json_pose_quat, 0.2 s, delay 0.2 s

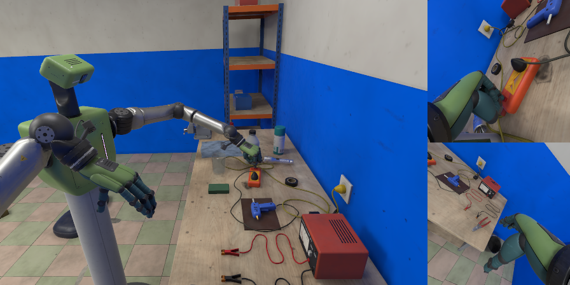R 554 -231 1233, 0 0 -100, 88 47 0, 96, tips 15 -12 123, 21 106 124, 4 106 125, -13 107 122, -28 104 102. L 597 567 953, 22 20 -95, -96 21 -18, 0, tips 21 -44 80, 17 -47 124, 6 -44 74, -10 -40 66, -22 -39 60. Camera 959 -542 1583, -44 81 -39, 88 46 -4
{"right": {"position": [0.554, -0.231, 1.233], "rotation": [0.000, -0.515, -0.857, 0.000], "gripper": 0.096, "thumb": [0.015, -0.012, 0.123], "index": [0.021, 0.106, 0.124], "middle": [0.004, 0.106, 0.125], "ring": [-0.013, 0.107, 0.122], "little": [-0.028, 0.104, 0.102]}, "left": {"position": [0.597, 0.567, 0.953], "rotation": [0.152, -0.627, 0.764, 0.007], "gripper": 0.000, "thumb": [0.021, -0.044, 0.080], "index": [0.017, -0.047, 0.124], "middle": [0.006, -0.044, 0.074], "ring": [-0.010, -0.040, 0.066], "little": [-0.022, -0.039, 0.060]}}

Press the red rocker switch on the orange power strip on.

{"right": {"position": [0.554, -0.230, 1.232]}, "left": {"position": [0.593, 0.578, 0.947], "rotation": [0.149, -0.630, 0.762, 0.013], "index": [0.017, -0.049, 0.125], "little": [-0.022, -0.039, 0.059]}}
